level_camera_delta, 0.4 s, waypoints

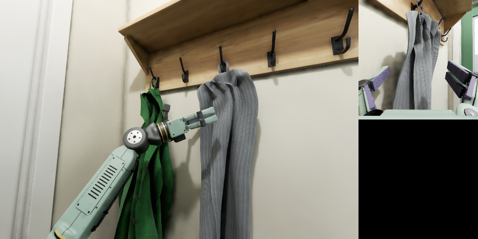R 95 -58 451, 92 -34 21, 23 0 -97, 120. Head -64 -6. Camera 1341, 0 -10 99, 100 0 0

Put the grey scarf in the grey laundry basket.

R527489507500500500501 E501500
